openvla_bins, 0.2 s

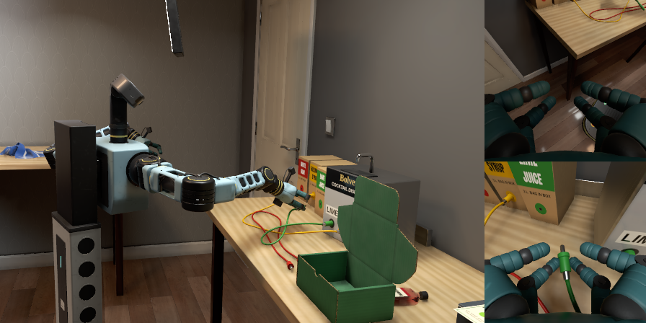R 215 148 1696, 69 41 60, 59 17 -79, 32, tips 19 -25 109, 19 24 109, -19 12 132, -19 -15 131. L -376 -12 2122, 77 63 -11, -27 17 -95, 34, tips 19 25 110, 19 -25 109, -19 -21 131, -19 21 131. Base. Camera 546, 4 -98 -18

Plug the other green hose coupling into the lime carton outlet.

126 126 118 127 135 130 74 128 128 128 128 128 128 128 128 128 128 128 128 128 128 128 128 128 128 76 128 128 128 128 128 128 128 128 128 128 128 128 128 128 128
